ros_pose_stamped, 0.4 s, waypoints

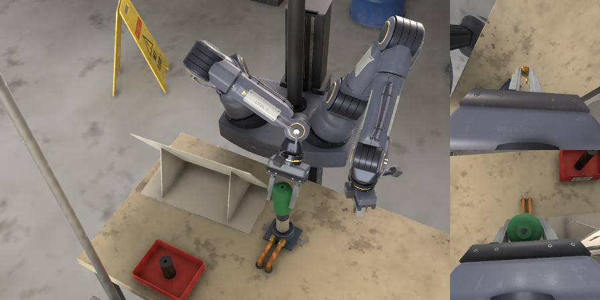R 432 111 1026, 52 -4 -85, -7 -100 0, 58. L 381 323 1014, 0 0 -100, 88 47 0, 15. Base. Camera 1262 407 2247, -58 -32 -75, -39 92 -9
right_pose: {position: {x: 0.4317, y: 0.1111, z: 1.0256}, orientation: {x: 0.961, y: -0.033, z: 0.273, w: 0.009}}
right_gripper: {position: 0.0576}
left_pose: {position: {x: 0.3809, y: 0.3227, z: 1.0145}, orientation: {x: 0.515, y: 0.857, z: 0.000, w: 0.001}}
left_gripper: {position: 0.0153}
base: {forward: 0.0000, left: 0.0000, turn_left: 0.000}

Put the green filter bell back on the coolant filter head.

right_pose: {position: {x: 0.4317, y: 0.1111, z: 0.9656}, orientation: {x: 0.961, y: -0.030, z: 0.275, w: 0.009}}
right_gripper: {position: 0.0476}
left_pose: {position: {x: 0.3810, y: 0.3225, z: 1.0145}, orientation: {x: 0.515, y: 0.857, z: 0.001, w: -0.003}}
left_gripper: {position: 0.0000}
base: {forward: 0.0001, left: 0.0002, turn_left: 0.000}
